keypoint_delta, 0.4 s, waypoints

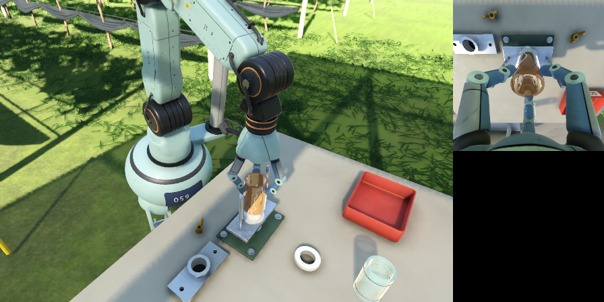R 65 424 440, 0 100 0, 92 0 39, 48, tips 0 -32 146, 26 15 146, -29 17 146. Camera 581, 0 60 80, 100 0 0

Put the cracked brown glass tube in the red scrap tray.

R525409506513501505487501494t500514496i484491494m517489493
